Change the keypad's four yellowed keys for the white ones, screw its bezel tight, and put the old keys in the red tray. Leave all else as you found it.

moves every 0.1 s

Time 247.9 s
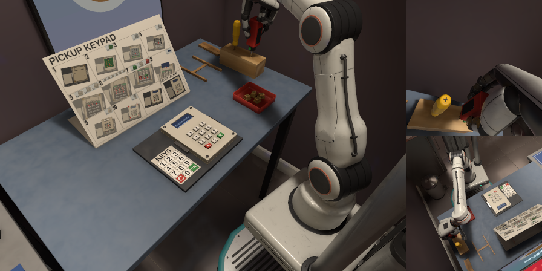C546 R548627511498600502586501551035t512536675i533589678m510595678r486561580l469559572e569568395

Rt500499500i500501500m500501500
Rt500499500i500501500
Rt500499500i500502500m501502500
R501499499t500499500i500502500m500502500
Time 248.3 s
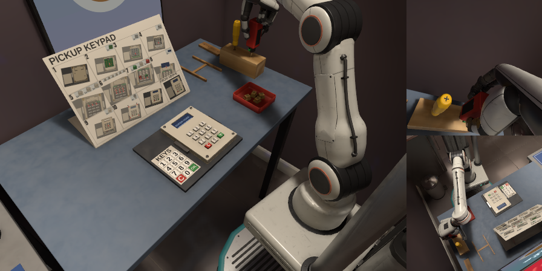C546 R548627511498600502586501551040t512533676i533592678m511598678r486561580l469559572e569568395

Rt502496500i500507500m500505500r500499502l500499502
Rt505490500i500513500m499510500r500500505
Rt507488501i500517500m499513500r500497508l501497507
Rt506492501m499509500r500499505l501498505
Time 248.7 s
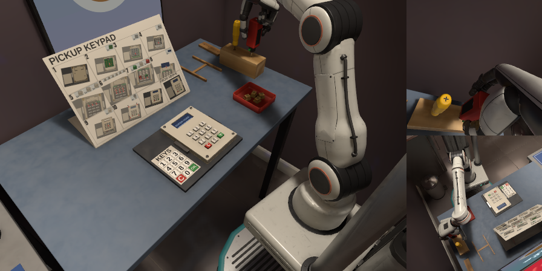C546 R548627511498600502586501551064t518523676i533608678m510610678r486559586l469557577e569568395

Rr500495507l502497505
Rt502500500r500497507l501498504
Rr500499509
Rr500500506l500500502
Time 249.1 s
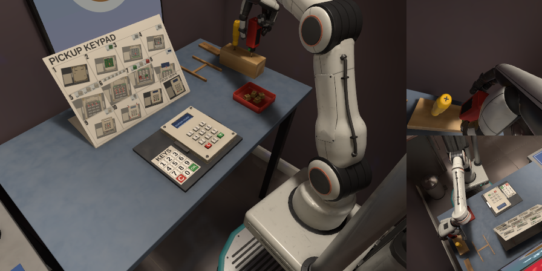C546 R548627511498600502586501551068t521522677i534611678m509612678r486556594l470554582e569568395

R501498499r500501505l500501502
R501492499r500501502
R501484499r500501499l500501502
R500471499r500500497
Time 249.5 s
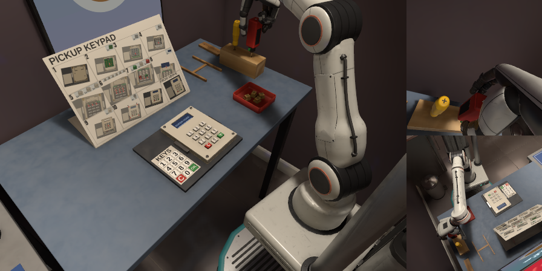C546 R548623511498600502586501551068t521522677i534611678m509612678r486557596l470555584e569568395

R500460499
R500455499r500500498
R501459499
R501475500
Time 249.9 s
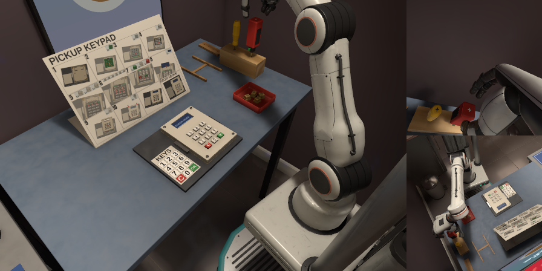C546 R548605511497600502586501551068t521522677i533611678m509612678r486557594l469555585e567570398

hold
hold
hold
hold
hold
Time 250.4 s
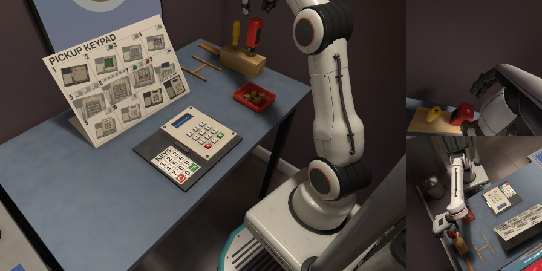C546 R548605511498600502586501551068t521522677i533611678m509612678r486557594l469555585e567570399

R504487485t501495500i500506500m500505499
R508474471t501489500i500511500m500511499
R510467464m500510500
R509472467
